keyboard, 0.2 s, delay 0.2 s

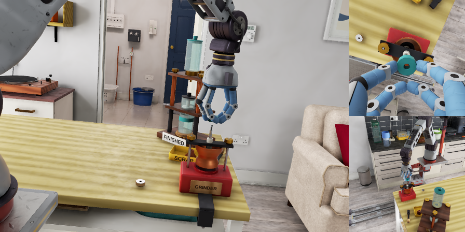R 138 227 852, 0 100 1, 95 -1 31, 24, tips 19 -20 147, 18 20 146, -18 6 142, -18 -7 142. Base. Camera 454, 3 26 96, 100 -10 0

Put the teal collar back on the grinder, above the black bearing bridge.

> f1 x15
